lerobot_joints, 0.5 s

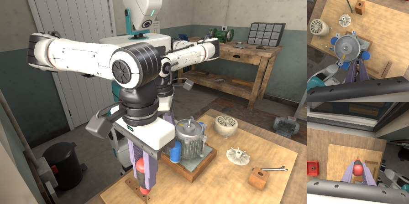R joints 118 33 -118 59 -64 92 101, 580 -302 260, 0 0 -100, -98 -17 0, 28. L joints 101 -11 -92 72 97 -100 -56, 417 -79 187, 5 20 -98, 67 -73 -12, 10. Torso joints 389. Base. Camera 806 -425 597, -72 49 -49, 57 82 -2
{"right_j1.pos": 117.6, "right_j2.pos": 32.6, "right_j3.pos": -118.0, "right_j4.pos": 59.0, "right_j5.pos": -64.1, "right_j6.pos": 91.9, "right_j7.pos": 101.2, "right_grip.pos": 22, "left_j1.pos": 100.9, "left_j2.pos": -10.6, "left_j3.pos": -92.1, "left_j4.pos": 72.2, "left_j5.pos": 97.1, "left_j6.pos": -100.4, "left_j7.pos": -55.7, "left_grip.pos": 8, "t1.pos": 388.6, "forward.pos": 0.0, "left.pos": 0.0, "turn_left.pos": 0.0}

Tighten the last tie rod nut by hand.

{"right_j1.pos": 117.6, "right_j2.pos": 32.6, "right_j3.pos": -118.0, "right_j4.pos": 59.0, "right_j5.pos": -64.1, "right_j6.pos": 91.9, "right_j7.pos": 101.2, "right_grip.pos": 0, "left_j1.pos": 99.5, "left_j2.pos": -10.5, "left_j3.pos": -90.4, "left_j4.pos": 72.6, "left_j5.pos": 94.9, "left_j6.pos": -101.8, "left_j7.pos": -117.9, "left_grip.pos": 7, "t1.pos": 388.3, "forward.pos": 0.0, "left.pos": -0.1, "turn_left.pos": 0.0}
